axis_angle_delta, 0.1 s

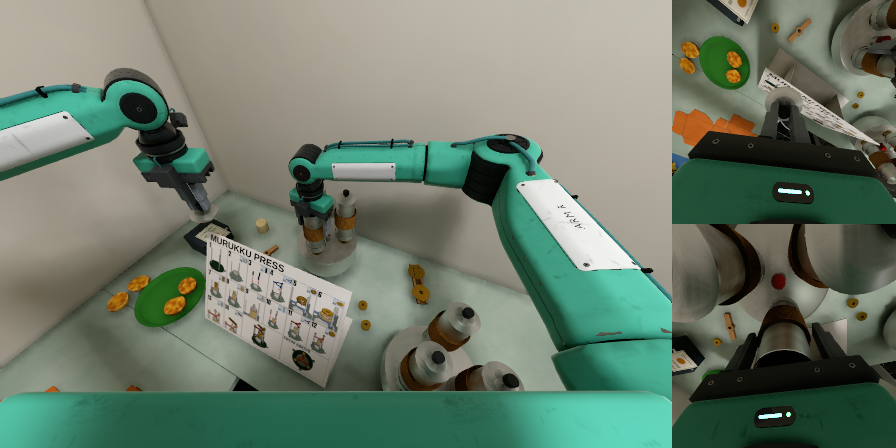R 584 67 226, -2 0 -100, -52 -86 0, 80. L 501 300 390, 0 0 -100, -3 -100 0, 16. Base. Head 0 47. Camera 136 2 718, 68 0 -73, 0 -100 0

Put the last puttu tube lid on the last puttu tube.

right position: 0.0 -0.1 2.5
left position: 0.0 0.0 0.0; gripper: 0.0
base: 0.0 0.0 0.0
